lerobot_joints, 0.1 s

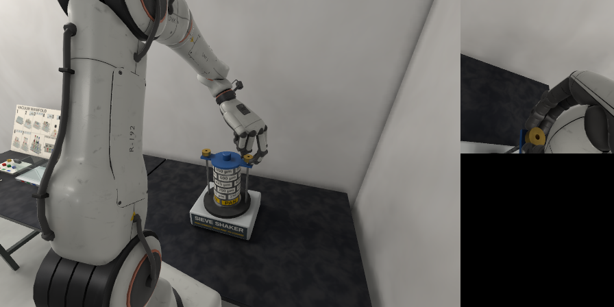R joints -14 18 98 -63 101 97, 567 -1 306, 0 0 -100, -25 -97 0, 21, tips 22 46 176, 34 85 177, 9 90 177, -14 60 80, -31 59 72. Torso joints 583. Base. Camera -13 -227 671, 77 39 -50, 45 -89 0
{"j1.pos": -14.4, "j2.pos": 18.2, "j3.pos": 98.4, "j4.pos": -63.4, "j5.pos": 101.1, "j6.pos": 96.9, "grip.pos": 15, "thumb_x.pos": 21.8, "thumb_y.pos": 45.8, "thumb_z.pos": 176.1, "index_x.pos": 33.9, "index_y.pos": 85.3, "index_z.pos": 176.8, "middle_x.pos": 8.6, "middle_y.pos": 90.5, "middle_z.pos": 177.5, "ring_x.pos": -14.1, "ring_y.pos": 60.4, "ring_z.pos": 79.6, "little_x.pos": -31.1, "little_y.pos": 59.5, "little_z.pos": 72.4, "t1.pos": 583.1, "forward.pos": 0.0, "left.pos": 0.0, "turn_left.pos": 0.0}

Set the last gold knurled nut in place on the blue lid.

{"j1.pos": -11.0, "j2.pos": 26.4, "j3.pos": 86.8, "j4.pos": -62.7, "j5.pos": 120.0, "j6.pos": 104.5, "grip.pos": 4, "thumb_x.pos": 20.7, "thumb_y.pos": 69.7, "thumb_z.pos": 168.0, "index_x.pos": 32.5, "index_y.pos": 79.5, "index_z.pos": 174.9, "middle_x.pos": 8.1, "middle_y.pos": 75.0, "middle_z.pos": 171.0, "ring_x.pos": -14.5, "ring_y.pos": 60.5, "ring_z.pos": 79.5, "little_x.pos": -30.3, "little_y.pos": 58.8, "little_z.pos": 72.9, "t1.pos": 583.2, "forward.pos": -0.1, "left.pos": 0.1, "turn_left.pos": 0.0}
